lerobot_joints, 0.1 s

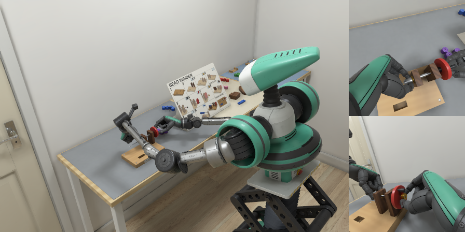R joints 55 13 -56 72 59 -3 35, 657 127 878, 22 89 -40, 88 -1 48, 4, tips 15 33 124, 16 62 125, 7 43 69, -10 41 61, -21 40 56. L joints 69 32 -30 59 66 -84 21, 657 248 878, -30 -50 -81, -94 0 34, 3, tips 16 -34 124, 16 -58 126, 7 -45 63, -10 -43 55, -22 -42 51. Torso joints 194. Base. Camera -469 1009 1773, 65 -58 -50, -69 -72 -6
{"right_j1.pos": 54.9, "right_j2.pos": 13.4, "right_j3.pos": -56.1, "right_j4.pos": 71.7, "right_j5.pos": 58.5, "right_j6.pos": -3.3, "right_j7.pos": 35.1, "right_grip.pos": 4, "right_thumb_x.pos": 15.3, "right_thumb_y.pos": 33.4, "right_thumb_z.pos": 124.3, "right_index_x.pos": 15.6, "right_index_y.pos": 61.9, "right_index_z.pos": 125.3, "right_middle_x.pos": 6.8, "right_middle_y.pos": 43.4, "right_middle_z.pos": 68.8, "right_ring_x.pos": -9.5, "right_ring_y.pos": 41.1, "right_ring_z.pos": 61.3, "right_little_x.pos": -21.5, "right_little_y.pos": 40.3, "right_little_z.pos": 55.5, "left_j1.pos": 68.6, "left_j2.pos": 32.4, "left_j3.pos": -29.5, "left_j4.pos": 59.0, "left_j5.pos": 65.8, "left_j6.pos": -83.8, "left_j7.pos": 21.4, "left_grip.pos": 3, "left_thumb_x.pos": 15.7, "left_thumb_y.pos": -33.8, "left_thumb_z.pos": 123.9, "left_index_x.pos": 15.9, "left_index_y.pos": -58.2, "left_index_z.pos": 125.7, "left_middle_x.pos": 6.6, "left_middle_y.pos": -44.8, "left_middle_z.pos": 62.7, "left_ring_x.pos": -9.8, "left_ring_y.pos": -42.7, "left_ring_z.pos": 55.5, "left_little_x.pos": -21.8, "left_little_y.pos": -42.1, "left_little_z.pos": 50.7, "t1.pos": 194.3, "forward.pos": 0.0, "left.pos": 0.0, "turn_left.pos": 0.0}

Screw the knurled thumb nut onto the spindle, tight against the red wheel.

{"right_j1.pos": 55.5, "right_j2.pos": 12.5, "right_j3.pos": -52.7, "right_j4.pos": 72.6, "right_j5.pos": 54.4, "right_j6.pos": -15.0, "right_j7.pos": 46.6, "right_grip.pos": 0, "right_thumb_x.pos": 15.3, "right_thumb_y.pos": 35.4, "right_thumb_z.pos": 123.3, "right_index_x.pos": 15.6, "right_index_y.pos": 59.9, "right_index_z.pos": 124.3, "right_middle_x.pos": 6.8, "right_middle_y.pos": 43.4, "right_middle_z.pos": 65.8, "right_ring_x.pos": -10.5, "right_ring_y.pos": 41.1, "right_ring_z.pos": 58.3, "right_little_x.pos": -21.4, "right_little_y.pos": 41.3, "right_little_z.pos": 53.5, "left_j1.pos": 68.6, "left_j2.pos": 32.3, "left_j3.pos": -29.6, "left_j4.pos": 58.8, "left_j5.pos": 65.8, "left_j6.pos": -83.7, "left_j7.pos": 21.2, "left_grip.pos": 0, "left_thumb_x.pos": 17.9, "left_thumb_y.pos": -54.3, "left_thumb_z.pos": 116.0, "left_index_x.pos": 19.1, "left_index_y.pos": -37.4, "left_index_z.pos": 117.6, "left_middle_x.pos": 6.6, "left_middle_y.pos": -44.9, "left_middle_z.pos": 62.8, "left_ring_x.pos": -9.9, "left_ring_y.pos": -42.9, "left_ring_z.pos": 55.2, "left_little_x.pos": -21.5, "left_little_y.pos": -42.1, "left_little_z.pos": 50.7, "t1.pos": 194.6, "forward.pos": 0.0, "left.pos": 0.0, "turn_left.pos": 0.0}
